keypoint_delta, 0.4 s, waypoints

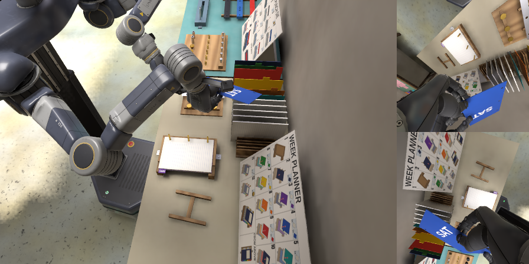R 32 586 523, 46 51 72, -21 86 -47, 0, tips 15 37 124, 24 52 126, 6 52 125, -10 40 66, -22 39 59. L -52 594 580, 96 21 -18, 27 -86 43, 0, tips 14 -42 124, 23 -53 125, 4 -51 125, -10 -43 56, -22 -41 51. Base. Camera 956, -4 84 55, 100 5 0

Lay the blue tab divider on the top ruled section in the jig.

R500500500499504498501496502t501515494i498491496m499493496r500500497l501500497 L496500501500499499501499499t500501500i500499500m500499500r500501500l501501501 B500500500
